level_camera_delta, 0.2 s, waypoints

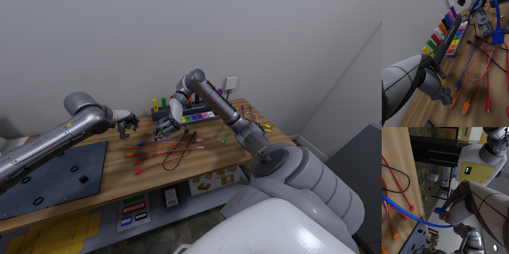R -131 385 381, -80 50 -33, 38 0 -93, 2, tips 16 38 134, 17 64 136, 7 48 67, -11 47 60. L -269 447 445, -1 100 0, -42 0 -91, 15, tips 16 -29 122, 18 -73 123, 7 -47 80, -11 -44 71. Base. Head -40 42. Camera 554, 0 68 74, 100 0 0

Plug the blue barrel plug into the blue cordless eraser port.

R500500500500500500498t504536483i507463481m500500500r500499500 L495507504497482491501t500501500i500500500m500500500r500500500
